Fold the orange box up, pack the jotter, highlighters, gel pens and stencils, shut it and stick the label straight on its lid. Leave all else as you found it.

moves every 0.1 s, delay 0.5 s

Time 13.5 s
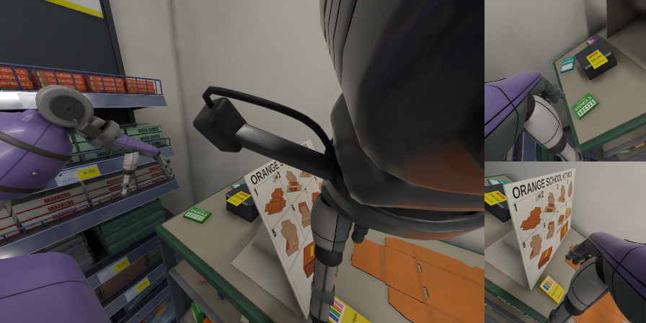C520 R528542288500600500556500583096t515488623i521606624m504606625r487607622e586494242 L441550350500600500444500417096t515512623i521394624m504394625r487393622e392552290 E534520

hold
R500498500 L500498500
R500492500e501500505 L500492500e502497503
R500484499e501497507 L500484500e503491504
R500478500501500500500e500491505 L500478500501500500500e503484503
R500473500e499486503 L500473499e502479503
R499470499e498482501 L499469499e502476504
R499473499500500499500e498481499 L500472500500500499500e501476502
R500479500e498482499 L500478500e500480500
R500480500e499483498 L500480500500500500500e500480499
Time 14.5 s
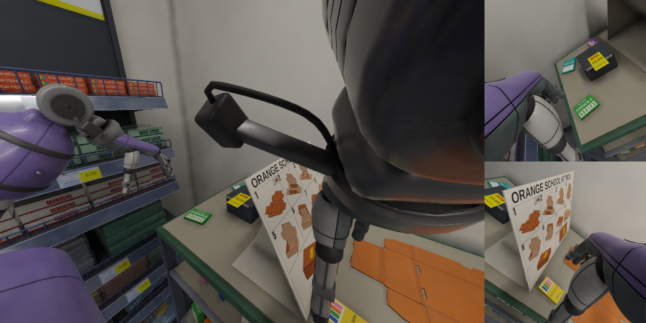C520 R529542288500600500556500583096t515488623i521606624m504606625r487607622e586497244 L442549350500600500444500417096t515512623i521394624m504394625r487393622e393553291 E534520

R500478500e499481497 L499478500e500479499
R500477499e498479495 L500477499e499477498
R500479499e498480495 L500479499e499478497
R500479500e498480494 L500479500e499477497
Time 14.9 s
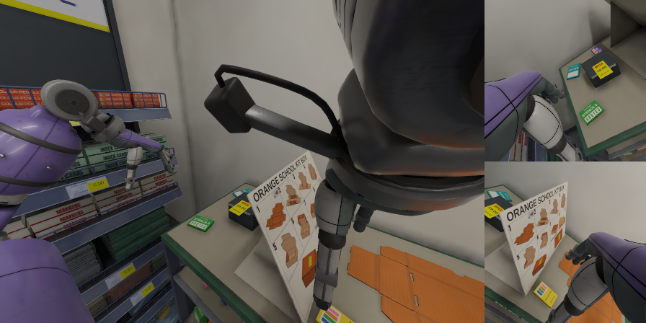C520 R530540290501600501556499583096t515488623i521606624m504606625r487607622e587499246 L443547353501600501444501417096t515512623i521394624m504394625r487393622e396552295 E534520

R500479501e498481493 L500480501e499477497
R500483501e498484493 L501483501e498479496
R501490501500500501500e499489494 L501490501e499483496
R501499502499500501500e501498498 L501499501499500501500e501493498
